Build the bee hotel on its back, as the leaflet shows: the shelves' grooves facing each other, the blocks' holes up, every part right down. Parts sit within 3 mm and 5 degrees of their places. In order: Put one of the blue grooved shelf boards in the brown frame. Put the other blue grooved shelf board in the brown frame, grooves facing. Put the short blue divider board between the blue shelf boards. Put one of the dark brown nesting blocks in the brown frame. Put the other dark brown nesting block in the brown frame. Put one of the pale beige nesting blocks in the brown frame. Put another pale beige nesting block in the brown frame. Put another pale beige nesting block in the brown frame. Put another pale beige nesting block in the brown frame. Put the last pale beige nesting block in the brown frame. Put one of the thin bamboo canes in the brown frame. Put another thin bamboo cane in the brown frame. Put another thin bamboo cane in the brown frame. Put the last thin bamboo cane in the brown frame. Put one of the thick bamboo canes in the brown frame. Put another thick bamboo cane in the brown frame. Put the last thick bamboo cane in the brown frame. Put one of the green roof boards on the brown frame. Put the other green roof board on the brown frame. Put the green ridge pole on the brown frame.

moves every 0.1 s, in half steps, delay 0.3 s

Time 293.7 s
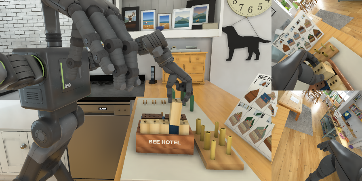C513 R486507315500600500584500446096t515488623i521606624m504606625r487607622l472604602e399500322 L538545411490599503402490517030t518478626i521433627m504434628r490460567l479461560e513495494

L490506503499500491500
L490508503
L492510504499500496500
L497510503
L499510504
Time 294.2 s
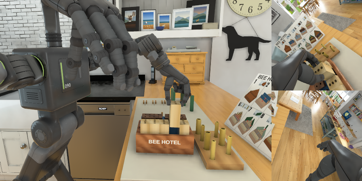C513 R486507315500600500584500446096t515488623i521606624m504606625r487607622l472604602e399500322 L536548411498600502402498517030t518478626i521433627m504434628r490460567l479461560e513495494

L499510504
L498510506
L498510506
L500510506
L499510504
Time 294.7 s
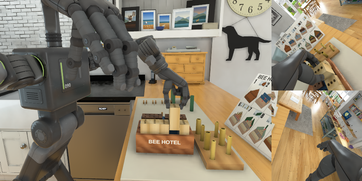C513 R486507315500600500584500446096t515488623i521606624m504606625r487607622l472604602e399500322 L536551411499600502402498517030t518478626i521433627m504434628r490460567l479461560e514497494

L499510504e500500500
L499510504e499498496
L499510504
L499510502
L497510501
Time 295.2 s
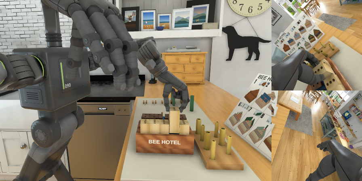C513 R486507315500600500584500446096t515488623i521606624m504606625r487607622l472604602e399500322 L536554411499600502402498517030t518478626i521433627m504434628r490460567l479461560e514497495

L497510501
L497510501
L499510502
L499510502
L499510504
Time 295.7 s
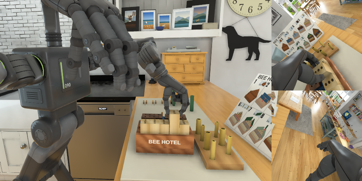C513 R486507315500600500584500446096t515488623i521606624m504606625r487607622l472604602e399500322 L536557411499600502402498517030t518478626i521433627m504434628r490460567l479461560e514499494

L499510504
L499510504
L499510504
L499510504
L499510504
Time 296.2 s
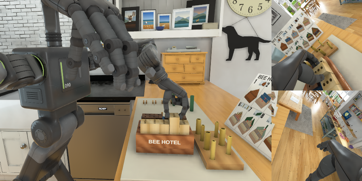C513 R486507315500600500584500446096t515488623i521606624m504606625r487607622l472604602e399500322 L536560411499600502402498517030t518478626i521433627m504434628r490460567l479461560e515501494

L497510501
L497506501
hold
hold
L499498504t500488498i500505499m500506498
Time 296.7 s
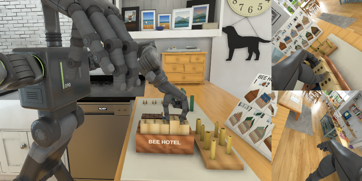C513 R486507315500600500584500446096t515488623i521606624m504606625r487607622l472604602e399500322 L536563411499600502402499517030t518478626i521433627m504434628r490460567l479461560e515502494

Lt500499500i500501500m500501500
Lt500501500i500499500m500499500
Lt500501500i500498500m500498500
Lt500501500i500497500m500497500
Lt500502500i499497500m500497500
Lt499504499i500494499m501492499
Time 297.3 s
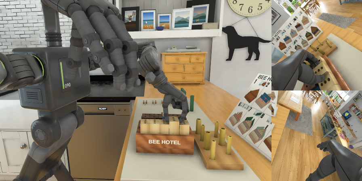C513 R486507315500600500584500446096t515488623i521606624m504606625r487607622l472604602e399500322 L535563411499600502402499517034t518481626i521431627m503433628r490460567l479461560e515502494

L499496502t498505499i501493499m501488498
L499486502t498502498i502495499m502491498
L499474504t498499499m502498499
L499458504i501500500
L499450504i501501500
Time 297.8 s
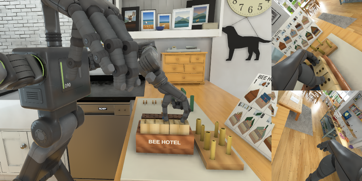C513 R486507315500600500584500446096t515488623i521606624m504606625r487607622l472604602e399500322 L536562411499600502402498517047t516485625i522423626m505421626r490460567l479461560e515502494

L497454501m500501500e494472500
L499466504
L499480502
hold
hold
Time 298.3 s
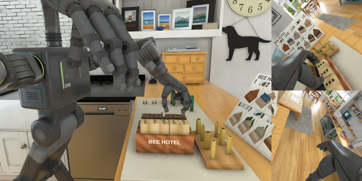C513 R486507315500600500584500446096t515488623i521606624m504606625r487607622l472604602e399500322 L535553411499600502402499517044t516483625i524424626m506424625r490460567l479461560e514497494

hold
B500500505
B500501518
B499501537
B499501552
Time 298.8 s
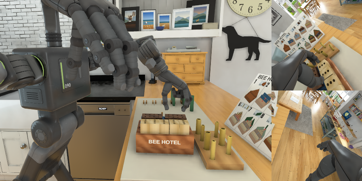C513 R487507316500600500585500447096t515488623i521606624m504606625r487607622l472604602e400500322 L536552412499600502401499516044t516483625i524424626m506424625r490460567l479461560e514496495

B499502560
B499502559
L497498503 B499502552
B499501538
B500501519
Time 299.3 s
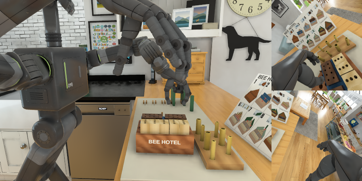C513 R513507334499600500593500464096t515488623i521606624m504606625r487607622l472604602e424500322 L542552438498600502400498497044t516483625i524424626m506424625r490460567l479461560e505496513

hold
hold
hold
hold
hold
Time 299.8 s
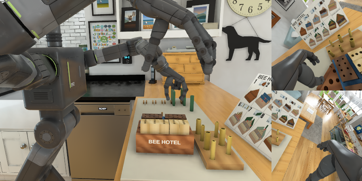C513 R519507339500600500595500469096t515488623i521606624m504606625r487607622l472604602e433500324 L542552445498600502400499492044t515483625i524424626m506424625r490460567l479461560e501496520

hold
hold
hold
hold
hold
Ri501500500m501500500r500484501l500495502
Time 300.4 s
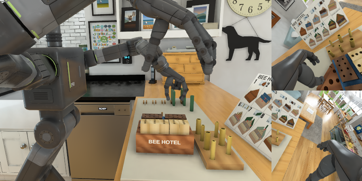C513 R519507339500600500595500469096t515488623i521606624m504606625r487607622l472604602e433500324 L543552445498600502400498492044t515483625i524424626m506424625r490460567l479461560e501496520

Ri502500500r500456492l502471507
Rm502500500r502438465l506442491
Ri502500500r503452448l507441463
Rr502478457l505467455
Rl501493466
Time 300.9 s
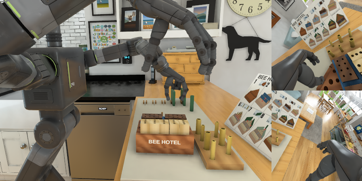C513 R519507339500600500595500469096t515488623i522605624m505606625r487575619l473586608e433500324 L543552445498600502400498492044t515483625i524424626m506424625r490460567l479461560e501496520

Rr500500495l500500489
R499498504t500501500i500496501m500498500r500501496l500500495
R504506512t500507501i500490501m500493500 L499484504
R510520525500498500500t500511501i500486501m500488500 L498464506
R521540543500496500500t500514501i500488500m500488500 L499444527
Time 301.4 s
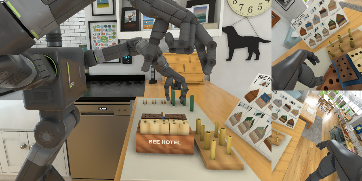C513 R519507339500600500595500469096t515488623i524605624m506606625r490540569l479538562e433500324 L543552445498600502400498492044t515483625i524424626m506424625r490460567l479461560e501496520

R530558559500494500500t500513500i500489500m500488500 L498434554500498500500
R538570573500494500500t500512500i500489500m500488500 L497436586500496500500
R543574581500494500500t500513500i500489500m500488500 L496446607498496499500e472476590
R544576584501492498500t500513500i500489500m500488500 L496458619498494499500e467484599
R546572584501492498500t500511500i500488500m500488500 L497466622e461490598
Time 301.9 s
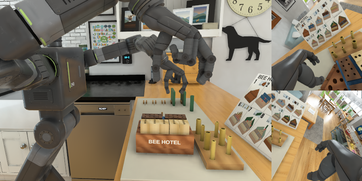C513 R524516347499600500596501471069t515505624i524587626m506590625r490540566l478539560e437502325 L543542451499600502400499491044t515483625i524424626m506424625r490460567l479461560e498491528

R548568585501492498500t500510500i500494500m500489500 L496474619500494500500e458498595
R549566588500492500500t500502500i500495500m500495500 L495480621
R551560590500492500500t500502500m500496500 L497486622500494500500
R550556592500492500500m500499500 L498492625
R553550595501492498500t501510498i499494498m500494498r500500498l501500499 L496496624500494500500
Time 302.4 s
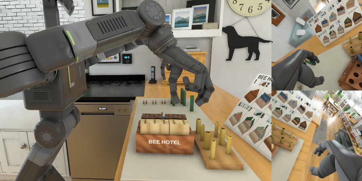C513 R536534367500600500597500477035t515522624i524571626m506572625r490540566l478539560e450504330 L542533479499600501401499487044t515483625i524424626m506424625r490460567l479461560e488490552

R552546597501492498500t500503500i500500499m500499500r501500500l501500500e572506553 L496498624e436520577
R554542598501492498500i500501500r501500500 L494498623500494500500
R554538598501492498500r500500501 L496498624500494500500
R556538599501490498500 L497498622500494500500
R555538596501490498500 L497498622500494500500
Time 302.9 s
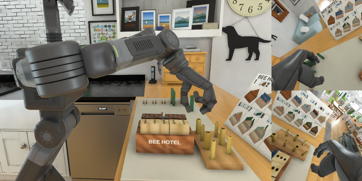C513 R550549392499600500599501485027t515526624i524568625m506568625r491540566l479539559e468506342 L542532511499600500402499483044t515483625i524424626m506424625r490460567l479461560e474495572

R550546586501492498500 L495498621
R540558572501494498500 L495498621501494498500e437522539
R524558545 L496496619501494498500
R510550519 L496496618501494498500
R502528501 L496496613500496500500
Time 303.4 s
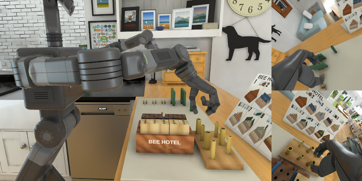C513 R563560414499600500600501492029t515525624i524569625m506569625r490540566l479539560e482511359 L541533541499600500402499478044t515483625i524424626m506424625r490460567l479461560e458502585

R497512497 L494496606500496500500
L495496585501496498500
L497498561
R499498497 L499498533
hold
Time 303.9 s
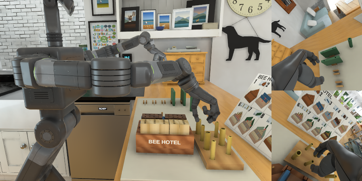C513 R565567417500600500600500492029t515525624i524569625m506569625r490540566l479539560e484515362 L541532568500600499403500474044t515483625i524424626m506424625r490460567l479461560e447507590

hold
hold
hold
hold
hold
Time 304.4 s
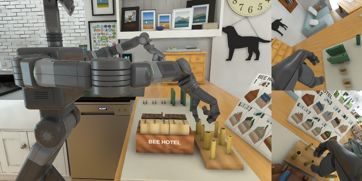C513 R565567417500600501600500492029t515525624i524569625m506569625r490540566l479539560e484515362 L541532573500600500403500474044t515483625i524424626m506424625r490460567l479461560e446508591

hold
R497496497 L498496495
L496496492
hold
R497498497
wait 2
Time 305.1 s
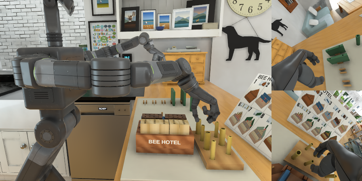C513 R565567417500600501600500492029t515525624i524569625m506569625r490540566l479539560e484515362 L541532572501600500403500474044t515483625i524424626m506424625r490460567l479461560e446508591

R498514499
R498530499
R498540499499498502500
R499534497
R497522497500500500500
hold
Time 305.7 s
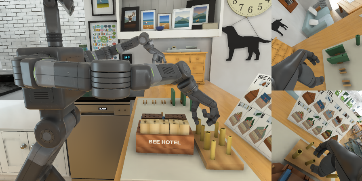C513 R565572417500600500600500493029t515525624i524569625m506569625r490540566l479539560e484517362 L541532572501600500403500474044t515483625i524424626m506424625r490460567l479461560e446508591

hold
hold
Rt501508500i497493500m498493500
Rt501512500i498491501m498490501
Ri498491500m498489500
Ri499492500m500492500
